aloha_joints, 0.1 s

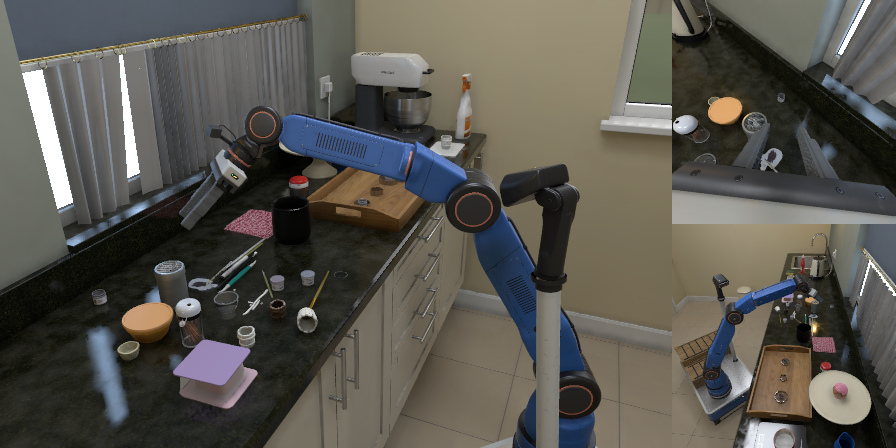R joints -64 24 51 20 63 154, 605 789 168, 2 72 -70, 100 -4 -1, 53. Camera -576 849 666, 86 -30 -42, -34 -94 -2
[-1.111, 0.428, 0.884, 0.341, 1.101, 2.680, 0.41]

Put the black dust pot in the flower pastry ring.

[-1.134, 0.473, 0.843, 0.337, 1.055, 2.703, 0.41]
